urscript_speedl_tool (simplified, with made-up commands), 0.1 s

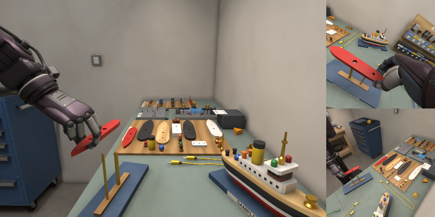R -164 166 369, 7 98 20, 97 -2 -26, 21, tips 13 22 105, 19 56 106, 5 54 105, -8 36 47, -18 35 42. Base. Camera 357, 0 26 97, 100 1 0

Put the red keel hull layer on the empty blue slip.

speedl(in_tool([0.023, 0.077, 0.021, 0.00, 0.00, 0.00]), a=5)
rq_move(238)
set_thumb([0.000, 0.000, 0.000])
set_index([0.000, 0.000, 0.000])
set_middle([0.000, 0.000, 0.000])
set_ring([0.000, 0.000, 0.000])
set_little([0.000, 0.000, 0.000])
set_base([0.000, 0.000, 0.00])
